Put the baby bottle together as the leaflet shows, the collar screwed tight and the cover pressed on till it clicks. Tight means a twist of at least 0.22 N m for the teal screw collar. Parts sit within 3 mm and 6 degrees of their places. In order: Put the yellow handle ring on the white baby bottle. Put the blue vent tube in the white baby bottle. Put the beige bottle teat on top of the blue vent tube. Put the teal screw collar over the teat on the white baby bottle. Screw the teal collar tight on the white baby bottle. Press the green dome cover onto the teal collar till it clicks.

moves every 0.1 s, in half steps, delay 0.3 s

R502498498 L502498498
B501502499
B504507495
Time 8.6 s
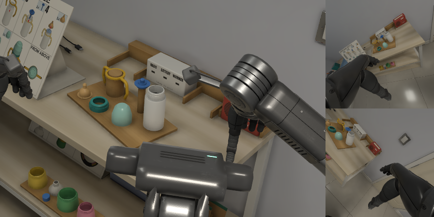C534 R553658460500600500537500593096t515488623i521606624m504606625r487607622l472604602e605645401 L438658474500600500463500407096t515512623i521394624m504394625r487393622l472396602e389656403

R500498498 B508515491
B511522486
L496500502 B515530482
B519536478
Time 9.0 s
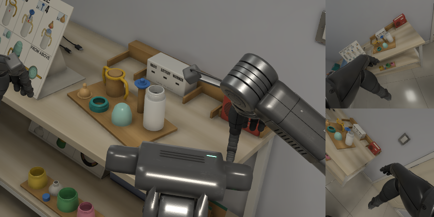C534 R553658461500600500538500592096t515488623i521606624m504606625r487607622l472604602e603645403 L438658476500600500462500407096t515512623i521394624m504394625r487393622l472396602e388656407

B522541474
B525546471
B528551468
B530555466
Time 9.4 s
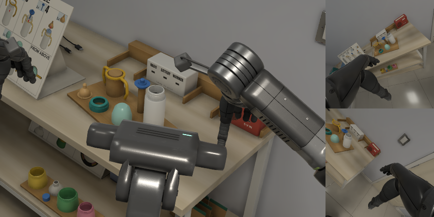C534 R549658471500600500544500590096t515488623i521606624m504606625r487607622l472604602e596645409 L436658494500600500456500410096t515512623i521394624m504394625r487393622l472396602e382656428

B531557464
B532559463
B533560462
B534561461
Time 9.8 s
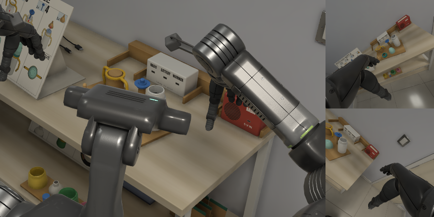C534 R545658488500600500553500585096t515488623i521606624m504606625r487607622l472604602e586645421 L435658522500600500447500415096t515512623i521394624m504394625r487393622l472396602e374656461

B533560461
B531557464
B530555466
B529552467
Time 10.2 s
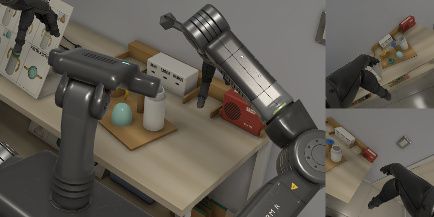C534 R544658506500600500562500578096t515488623i521606624m504606625r487607622l472604602e577645434 L438658553500600500438500422096t515512623i521394624m504394625r487393622l472396602e371656499

B526548469
B523543473
B520537477
B517531481
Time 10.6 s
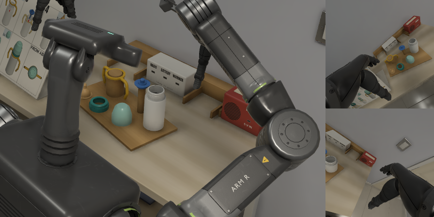C534 R544658522500600500570500572096t515488623i521606624m504606625r487607622l472604602e570645447 L443658579500600500430500428096t515512623i521394624m504394625r487393622l472396602e371656532

B512524485
B509518489
B505510493
hold
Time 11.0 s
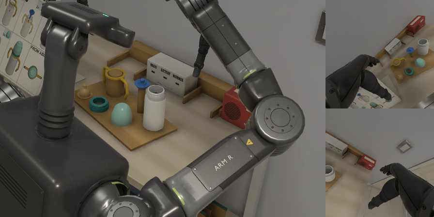C534 R545658532500600500574500567096t515488623i521606624m504606625r487607622l472604602e566645455 L448658594500600500426500432096t515512623i521394624m504394625r487393622l472396602e373656552

hold
hold
hold
hold
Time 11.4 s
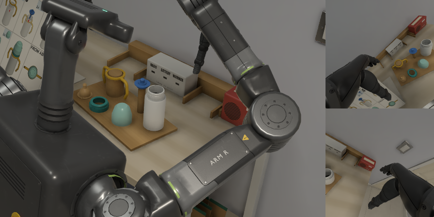C534 R545658533500600500575500567096t515488623i521606624m504606625r487607622l472604602e566645457 L449658597500600500425500433096t515512623i521394624m504394625r487393622l472396602e373656556

L500498500 E503506
E516526
E534554
E548576
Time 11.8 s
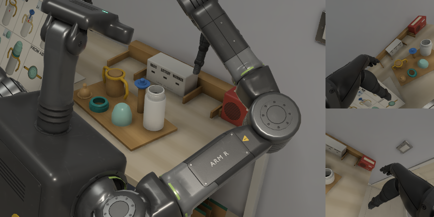C534 R545658533500600500575500567096t515488623i521606624m504606625r487607622l472604602e565645457 L449658597500600500425500433096t515512623i521394624m504394625r487393622l472396602e373656556

E549579
E536558
hold
hold
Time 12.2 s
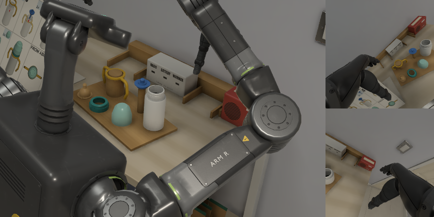C534 R545658533500600500575500567096t515488623i521606624m504606625r487607622l472604602e565645457 L449658597500600500425500433096t515512623i521394624m504394625r487393622l472396602e373656556

hold
hold
hold
hold
